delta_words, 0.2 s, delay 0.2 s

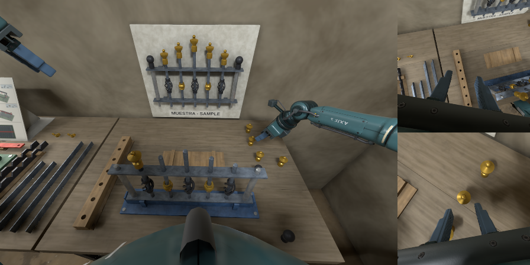R 276 478 487, -32 89 33, 72 0 70, 42. L -376 141 374, 18 90 39, 89 1 -45, 44. Base. Head 0 43. Camera 565, 0 69 73, 100 0 0

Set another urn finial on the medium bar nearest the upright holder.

R left 8 down 12 away 9 tipaway 0 open 9 L right 0 B500500500
